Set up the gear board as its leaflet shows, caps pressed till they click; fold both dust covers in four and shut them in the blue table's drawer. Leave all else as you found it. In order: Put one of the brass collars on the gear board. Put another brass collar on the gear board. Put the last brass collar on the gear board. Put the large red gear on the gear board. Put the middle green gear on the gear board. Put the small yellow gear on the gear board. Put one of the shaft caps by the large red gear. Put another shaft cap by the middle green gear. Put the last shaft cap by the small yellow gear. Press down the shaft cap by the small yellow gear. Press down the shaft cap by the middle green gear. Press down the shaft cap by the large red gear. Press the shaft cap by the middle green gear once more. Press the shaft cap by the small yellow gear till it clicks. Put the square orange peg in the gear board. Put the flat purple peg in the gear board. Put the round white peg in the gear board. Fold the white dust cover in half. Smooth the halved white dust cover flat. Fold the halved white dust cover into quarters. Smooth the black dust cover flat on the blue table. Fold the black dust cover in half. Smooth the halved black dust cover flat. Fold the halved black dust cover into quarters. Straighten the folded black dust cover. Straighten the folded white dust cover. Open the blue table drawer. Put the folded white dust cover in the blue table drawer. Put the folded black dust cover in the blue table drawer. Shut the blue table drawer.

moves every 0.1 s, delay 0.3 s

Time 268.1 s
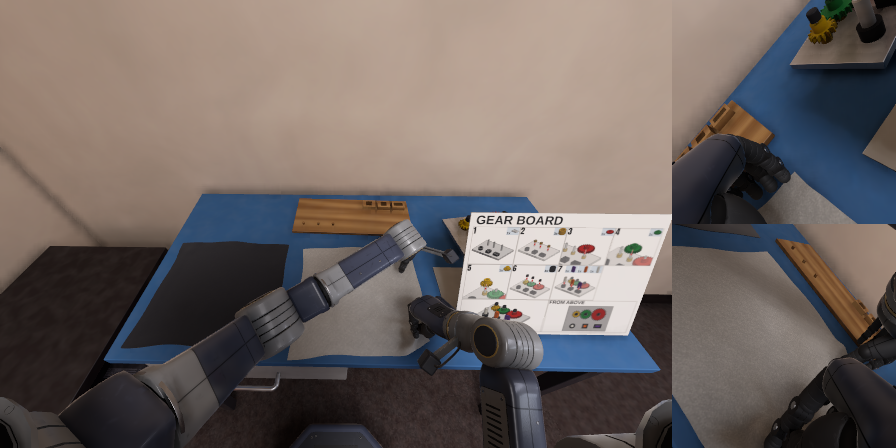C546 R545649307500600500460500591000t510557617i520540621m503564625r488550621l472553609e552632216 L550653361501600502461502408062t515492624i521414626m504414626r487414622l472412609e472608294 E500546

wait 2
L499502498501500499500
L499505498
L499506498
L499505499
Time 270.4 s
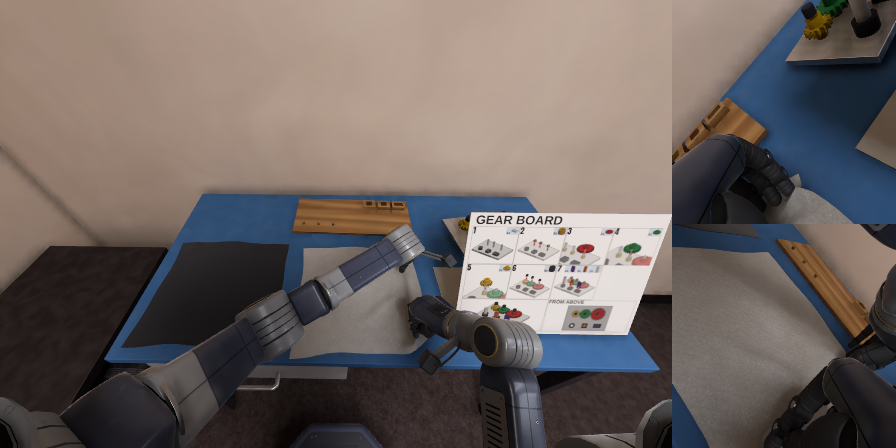C546 R546649308500600500460500591000t510557617i520540621m503564625r488550621l472553609e552632217 L550656361502600503461503408035t514480625i521430625m504430625r487431622l472429609e472608294 E500546

Lt501495500i500502500m500503500r500502500l500503500
Lt500501501m500501501r500502500l500503500
Lt499503501i500499501r500503500l500503500
Lt499503501m500501501r500503500l500503500
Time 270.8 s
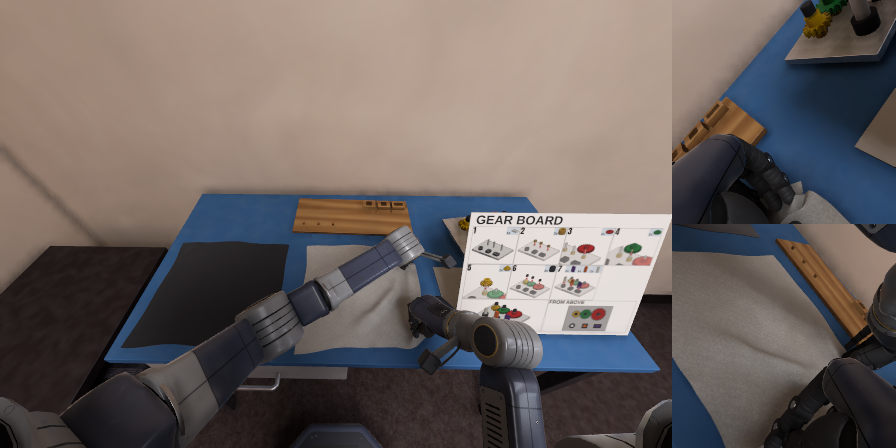C546 R546649308500600500460500591000t510557617i520540621m503564625r488550621l472553609e552632217 L550657361502600503461503408014t516467622i520438623m504436624r487437622l473435609e472609293 E500546

Lt499504502
hold
Lr500502500l500501500
Lm500501500l500502500
Li501500501r500502500
Lt500499500i500502500m500502500
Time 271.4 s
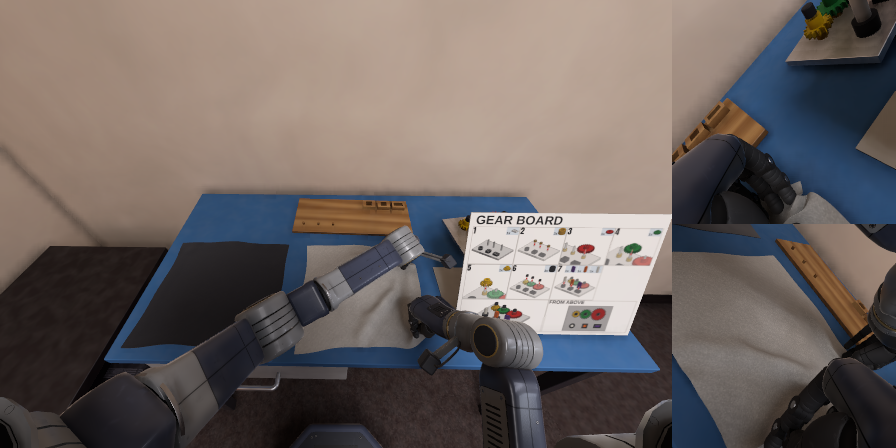C546 R546649307500600500459500591000t510557617i520540621m503564625r488550621l472553609e552632217 L550656361502600503461504408016t516468623i520438624m504438625r487442622l472441609e471609293 E500546

Lt500492498i500506499m500504499r500501500
Lt501485495i500510497m500506498r500501500l500501500
Lt501484495i500509497r500501500
Lm500503499r500502500l500502500
Lm500502500
Lt501489496i499506499m500502500r500502500l500502500
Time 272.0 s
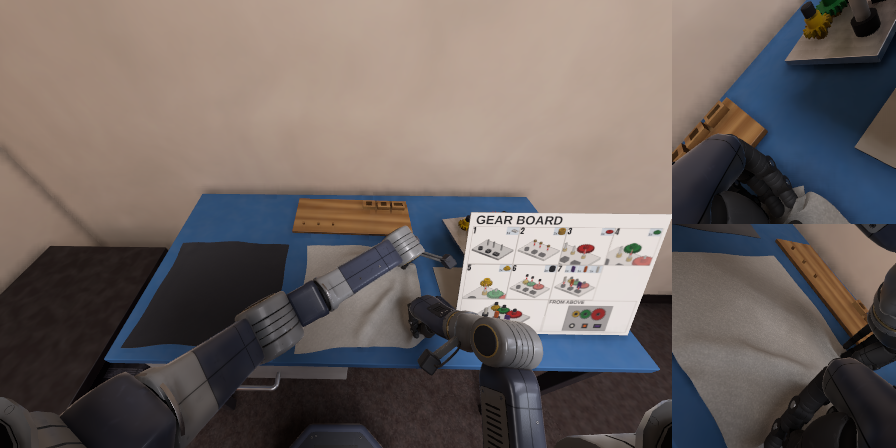C546 R546649308500600500459500591000t510557617i520540621m503564625r488550621l472553609e552632217 L550657361502600503461504408003t516462622i521444623m504443624r487444622l472442609e472609294 E500546

Lm500502500
Lt501488496i500507498m500503499r500502500l500502500
Lt501487496i500507498
L498503499t502481492i500511496m501505498r500502500l500502500
L498502499t502479492i499512496
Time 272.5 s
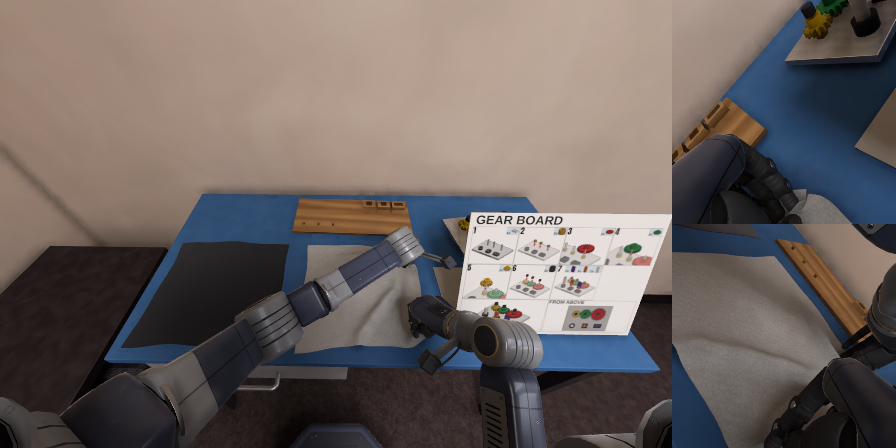C546 R546649308500600500459500591000t510557617i520540621m503564625r488550621l472553609e552632217 L550656361502600503461504408001t516461622i521445624m504446623r487447622l472445609e471609293 E500546

L499501500t502479491m500505499
L499500500t502478491i499513495r500501500l500501500
L498499499t502478490i499514494m500505498r500502500l500502500
L497497499t502477490r500502500
L497493500r500502500l500502500
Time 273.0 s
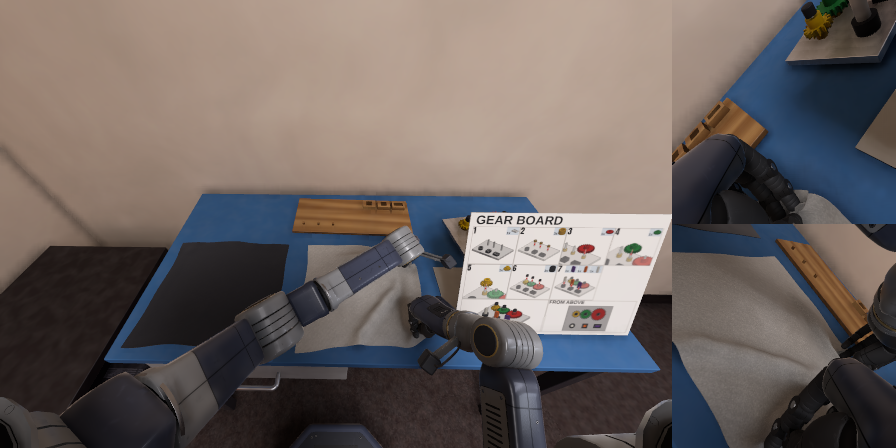C546 R546649308500600500459500591000t510557617i520540621m503564625r488550621l472553609e552632217 L550656361502600503461504408000t516460623i521445625m504449623r487448622l472447609e471609293 E500546

L497490500i499515495m501505499
L497488500
L496488500t502477489i498516494r500501500
L496488499t502475489m500506497r500502500l501502500
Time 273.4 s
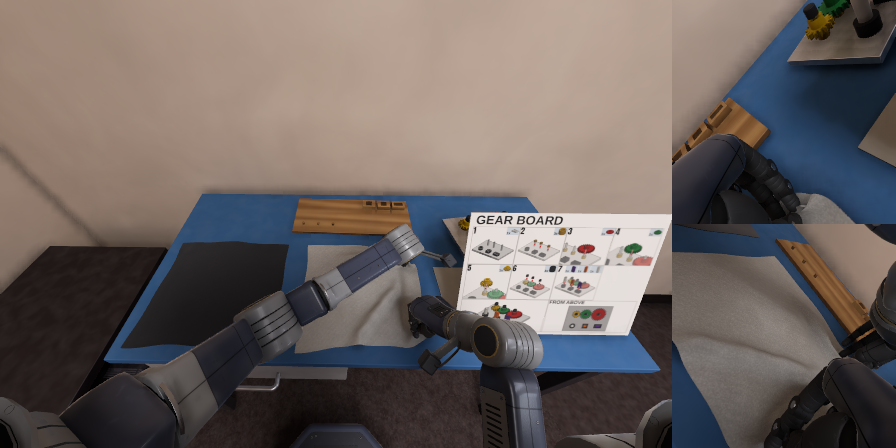C546 R545649307500600500459500591000t510557617i520540621m503564625r488550621l472553609e552632217 L549654361502600503461503408000t516460623i521445625m504449623r487451622l472449609e471609293 E500546

L496489499t502475489i499516493
L497493499
hold
hold
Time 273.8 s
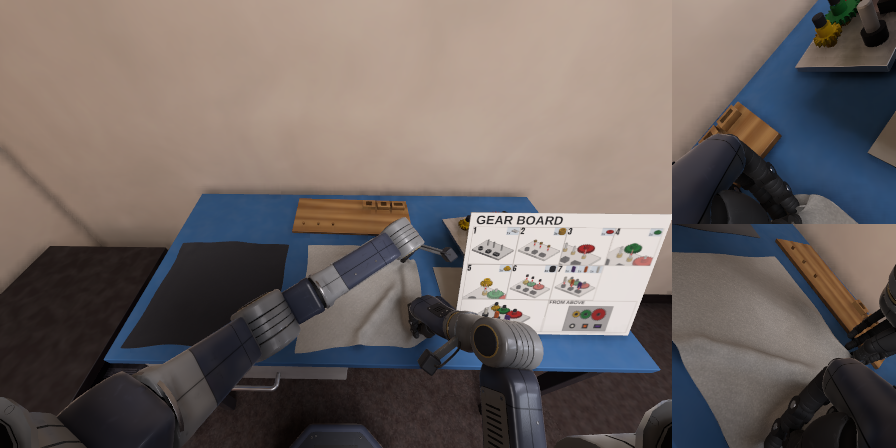C546 R545649307500600500459500591000t510557617i520540621m503564625r488550621l472553609e552632216 L548649361502600503461504408000t516460623i520445626m505450624r487453622l473451609e469609294 E500546

hold
hold
R498496500500499500500 L498496500t502476489
R496492501500497500500 L496491500499501500500
R492487502500494500500 L492485500499502501500
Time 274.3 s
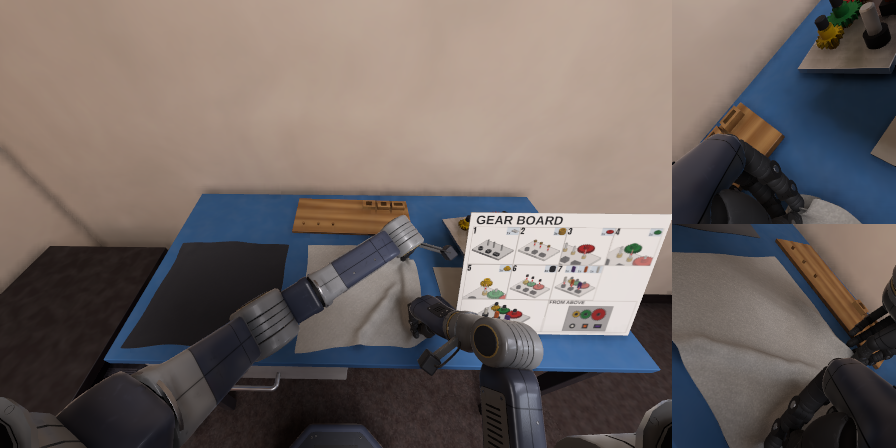C546 R545649307500600500459500591000t510557617i520540621m503564625r488550621l472553609e552632216 L548649361502600503461503408000t517459623i524446625m505450624r487453622l473451609e469609294 E500546

R489482503500492499500 L488481500499503501500m500506497
R486479504500492499500 L486479499498503501500
R484479503500494500500 L484479499e489496507
R482480502 L482480499
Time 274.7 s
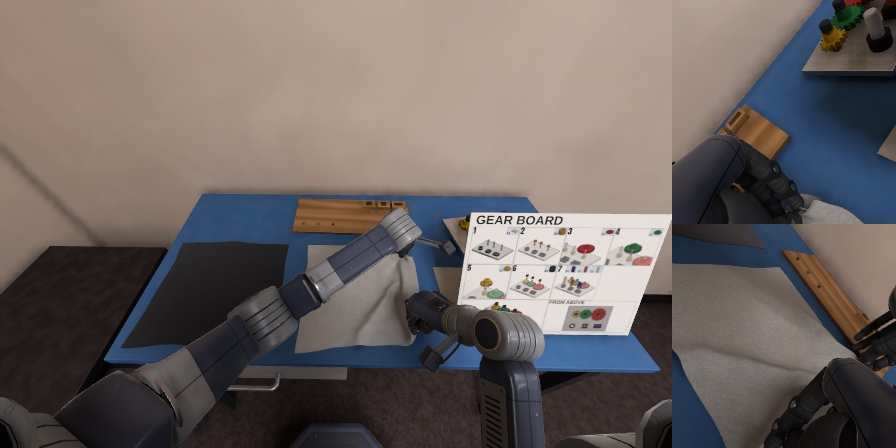C546 R543643309500600500452500588000t510557617i520540621m503564625r488550621l472553609e552634223 L545643361501600502458502409000t516459623i524446626m504450624r487453622l473451609e467608295 E500546

R480481501500499500500 L480482500
R478483500 L478484499
R477486500 L477486499
R476489500 L476488500
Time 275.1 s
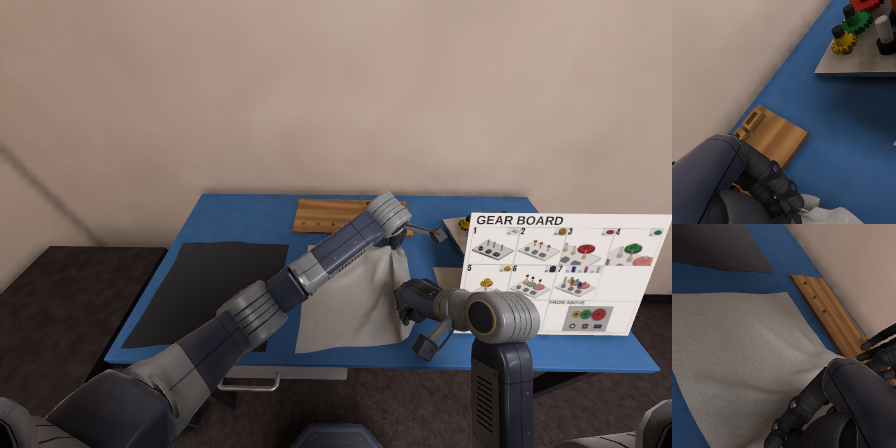C546 R535635310500600500447500585000t510557617i520540621m503564625r488550621l472553609e552636234 L537634361500600501457501410000t516459623i524446625m504450624r487453622l473451609e462608297 E500546

R475491500 L475491500
R474492501 L474493500
R474494501 L474495500
R474497500 L474496500
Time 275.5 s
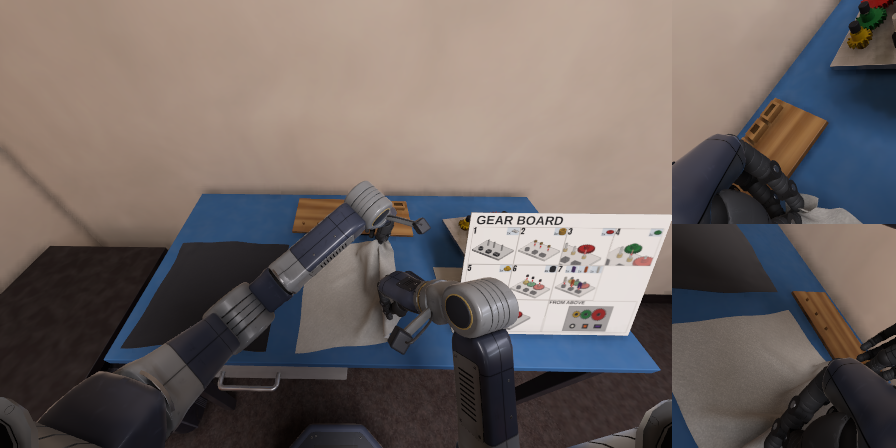C546 R525630310500600500447500585000t510557617i520540621m503564625r488550621l472553609e552636241 L527629361500600501457501410000t516459623i524446625m504450624r487453622l473451609e456610297 E500546

R474499500 L473498500
R474501500 L473502499
R474504501 L474504499
R474506501 L475506500
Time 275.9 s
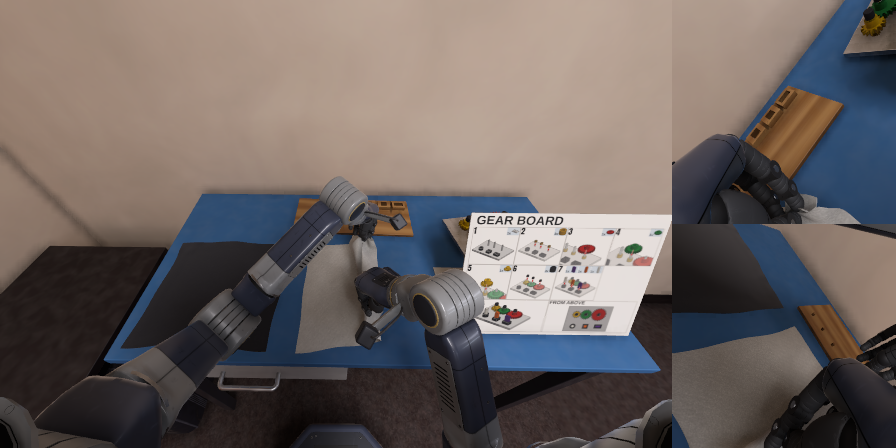C546 R514628311500600500447500585000t510557617i520540621m503564625r488550621l472553609e551636246 L516628362500600500457500410000t516459623i524446625m504450624r487453622l473451609e450613295 E500546

R475507501 L475507500
R476510500 L476510500500501501500
R478513500 L478512500
R480515500 L479514499500500500500
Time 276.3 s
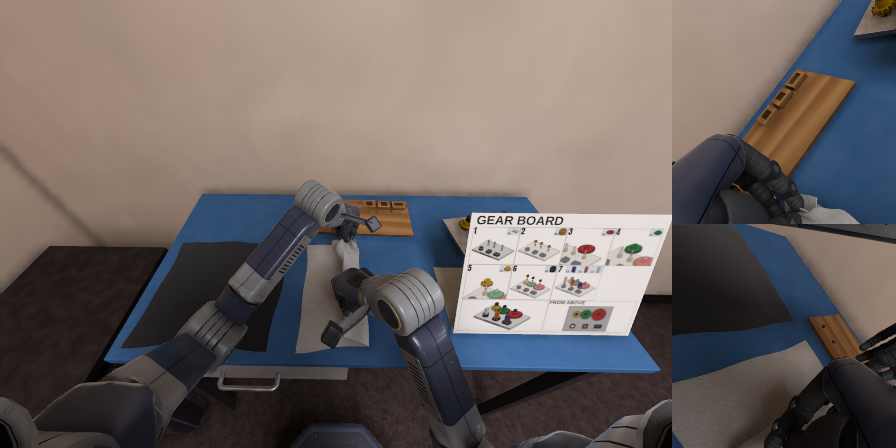C546 R503631312501600500447500585000t510557617i520540621m503564625r488550621l472553609e549636249 L504631362500600500457500410000t516459623i524446625m504450624r487453622l473451609e444617290 E500546

R480517500 L480516499e488508488
R482518500 L482518500
R483519500 L483519500
R485519500 L485520499
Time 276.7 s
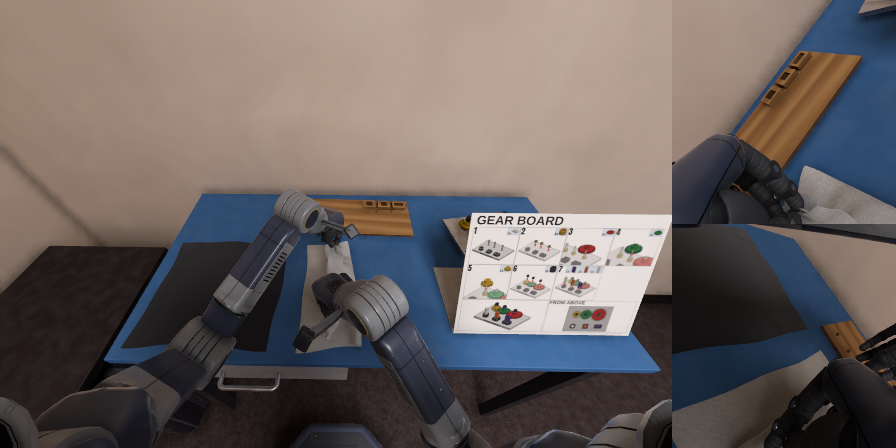C546 R493637312501600500447500585000t510557617i520540621m503564625r488550621l472553609e549636249 L495637362500600500457500410000t516459623i524446625m504450624r487453622l473451609e439621285 E500546

R487518499 L487518499
R492514499 L491514499
R496509499 L495509499
R498504499
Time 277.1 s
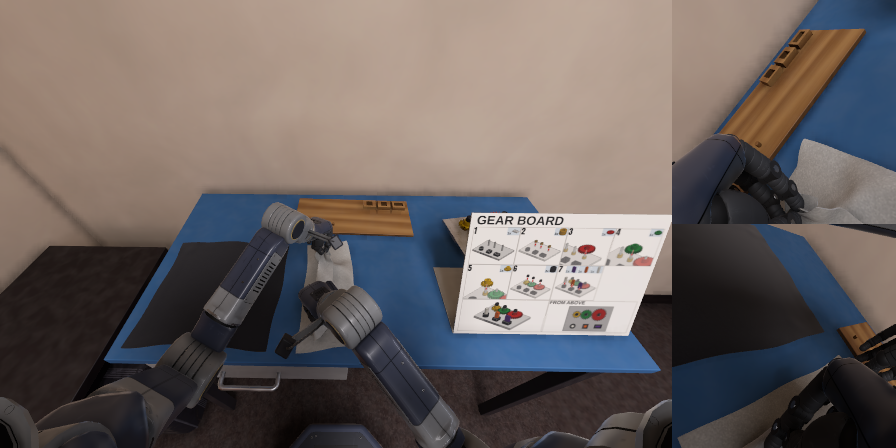C546 R486646312501600500447500585000t510557617i520540621m503564625r488550621l472553609e550636247 L488646362500600500457500410000t516459623i524446625m504450624r487453622l473451609e436624279 E500546

hold
hold
hold
hold
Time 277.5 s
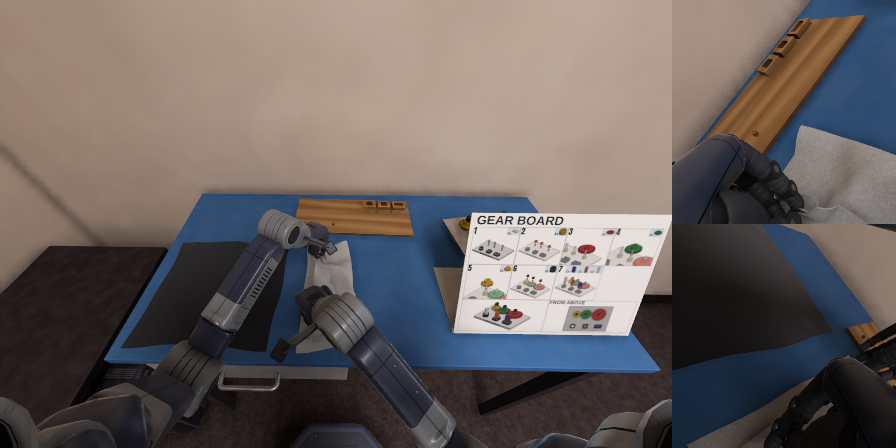C546 R485648312500600500447500585000t510557617i520540621m503564625r488550621l472553609e550636246 L487648362500600500457500410000t516459623i524446625m504450624r487453622l473451609e436625278 E500546

R501499499
L501499499
hold
L501500499
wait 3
R501500499 L500500500500500499500
R502500499500500499500 L501500500500500497500
R502501498500500497500 L502501499500500495500
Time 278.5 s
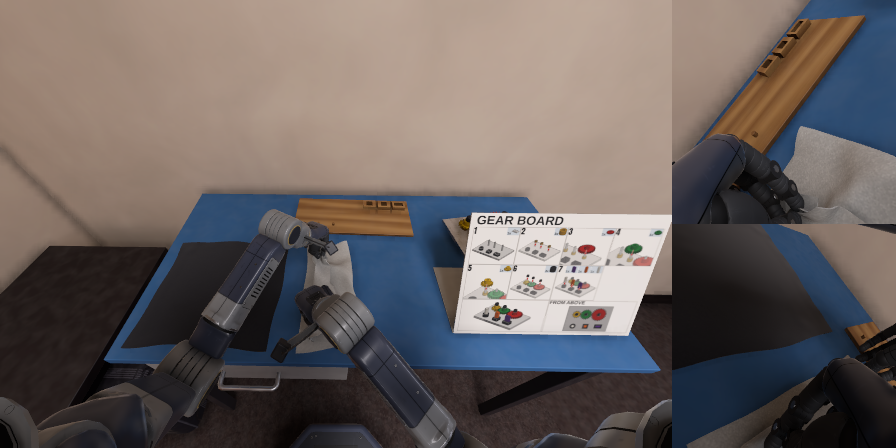C546 R485648312500600500447500585000t510557617i520540621m503564625r488550621l472553609e550636246 L487648362500600500457500410000t516459623i524446625m504450624r487453622l473451609e436625278 E500546

R503502497500500496500 L502502499500500493500
R504503497500500495500 L502503500500500491500
R504503496500500494500 L502503500500500491500
R504502496500500494500 L503503500500500491500
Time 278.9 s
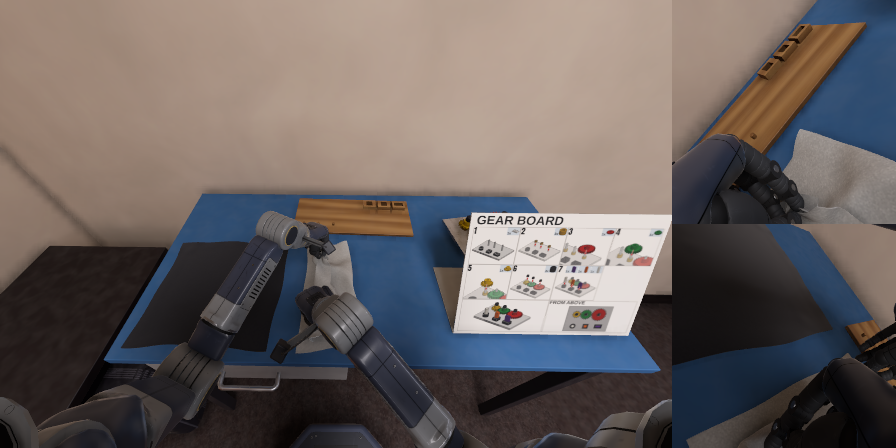C546 R486649312504600500447502585000t510557617i520540621m503564625r488550621l472553609e550636247 L488649362507600500457503410000t516458623i524447625m504450624r487453622l473451609e436626276 E500546

R503502497500500495500 L503502500500500492500
R502502498500500496500 L502502500500500494500
R502501499 L501501500500500496500
hold
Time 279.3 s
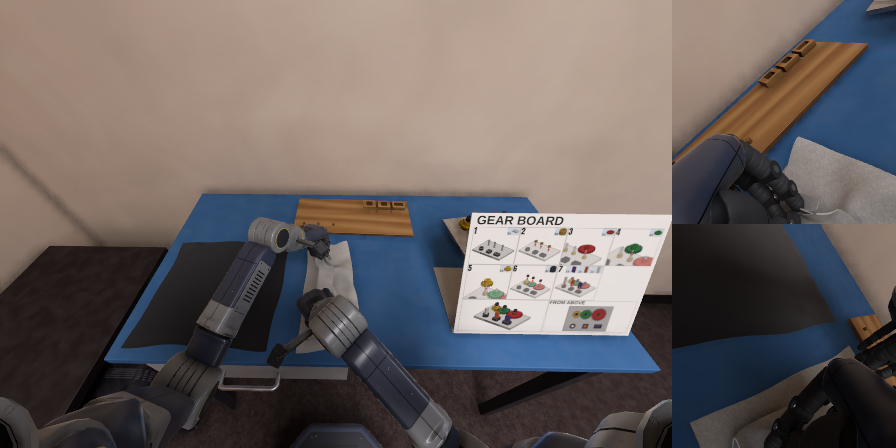C546 R488650311512599500448507585000t510557617i520540621m503564625r488550621l472553609e550636248 L490650363520598500458508410000t515458623i524447625m504450624r487453622l473451609e436628273 E500546

hold
hold
Rt508515490i499492495m501492496r500503501l500502501 Lt502481491i496512495m500503498r500497500l499497501
Rt506492502i501512503m501502499r500510501l498512502 Lt501500499i497497500m500489502r499485502l496484503
Rt503468507i502533505m501515500r499528501l499526501 Lt500523502i498478501m500477502r498470501l498471501
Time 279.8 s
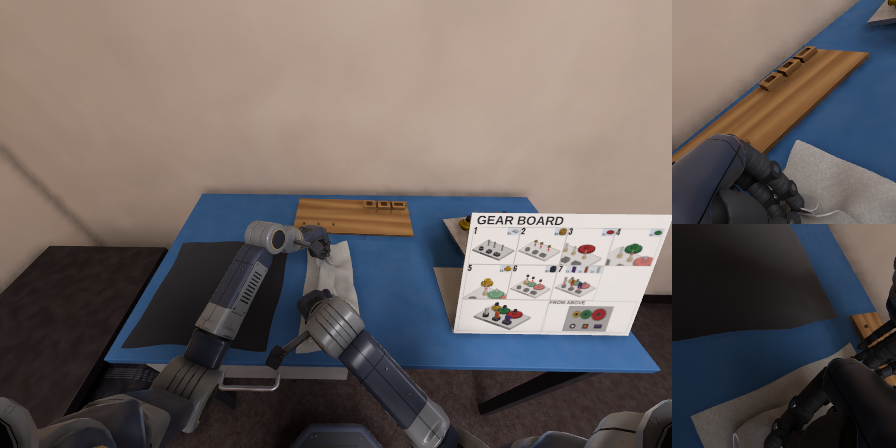C546 R489651311514599500448507585000t510557617i520540621m503564625r488550621l472553609e550636248 L490651363524597499458510410000t515458623i524447625m504450624r487453622l473451609e436628273 E500546

Rt502460508i503540505m500517501r500530500l501528499 Lt500531502i499475500m500474501r499470500l501471499
Rt503461506i502532503m500515501r500520499 Lt500528501i499478499r502482498
Rt502480501i499514499l502508498 Lt500513499i499489499m500489499r502491498l502491498
Ri498505499
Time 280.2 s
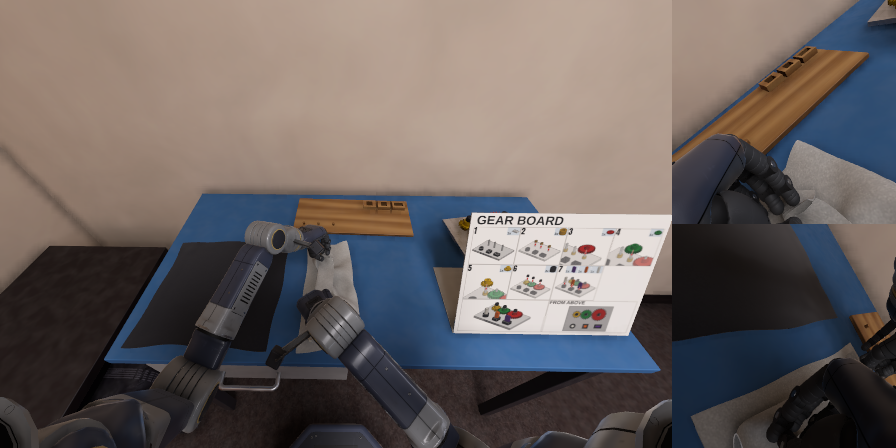C546 R489651311514599500448507585026t513531624i522568626m504576625r487575623l471577611e550636248 L490651363524597499458510410033t515477625i522428626m504428626r486425623l470424611e436628273 E500546

Rr500501500 Lt500501500r500498500
Rt501499500
hold
hold
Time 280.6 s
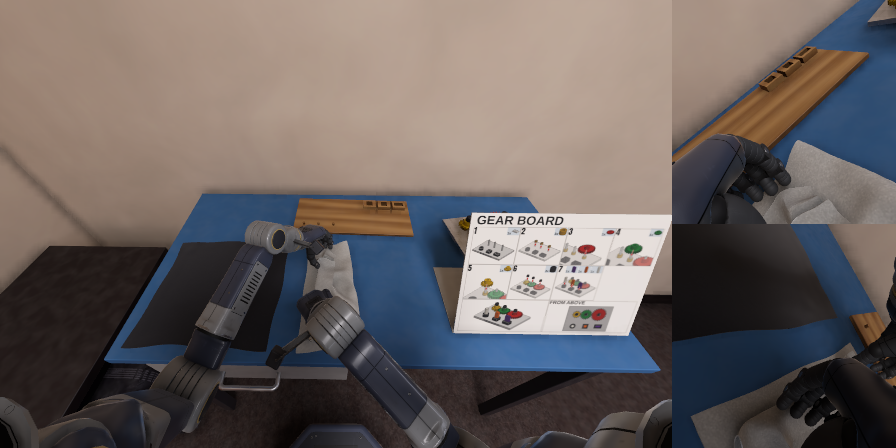C546 R489651311514599500448507585057t515511625i521583625m504583625r487583622l473585609e550636248 L490651363524597500458510410057t515490624i521417625m504417625r487416622l472415609e436628273 E500546

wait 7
R499499499 L499498499
R498497499 L497497499
R495494499 L494493499
R491491499 L490489499
R488486499 L485485499
R486481499 L481480499
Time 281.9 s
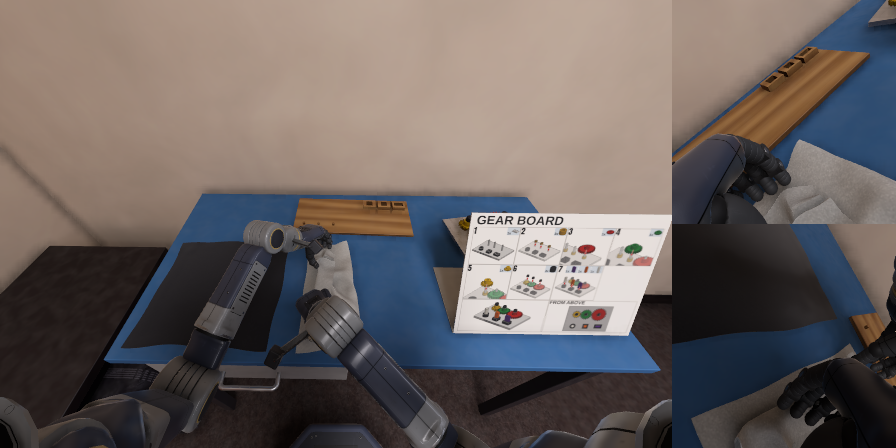C546 R488649311514599500448507585057t515511625i521583625m504583625r487583622l473585609e549636249 L488649363524597500458510410057t515490624i521417625m504417625r487416622l472415609e436628273 E500546

R486479498 L480478499
R487478497 L479478500
R489479497 L481480500
R492482497 L484483499
